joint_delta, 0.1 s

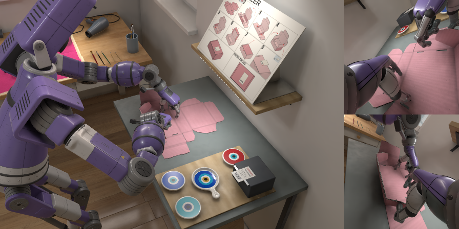R joints 69 45 -72 112 37 -47 28, 473 -54 843, 9 8 -99, 74 67 12, 32, tips 15 14 108, 16 79 109, 6 44 74, -10 40 66. L joints 65 22 -44 76 55 -60 -23, 575 61 817, 1 0 -100, -61 79 0, 40, tips 15 -6 125, 15 -79 125, 6 -43 74, -10 -40 65. Torso joints 450. Base. Camera 45 -1029 1891, 33 67 -66, 90 -44 0

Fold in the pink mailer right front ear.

R552477465455611540375499t500501500m500500501r500501500 L492497498484502515485503t500500500i500492501m500500500r500500500 B500500500
